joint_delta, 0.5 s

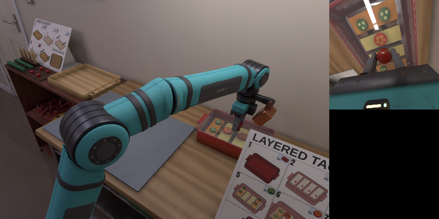R joints -1 18 77 0 85 76, 840 17 89, 0 1 -100, 96 26 0, 40. Camera 208 -360 620, 48 67 -57, 82 -56 3

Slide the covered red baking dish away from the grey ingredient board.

R499501490500511501522
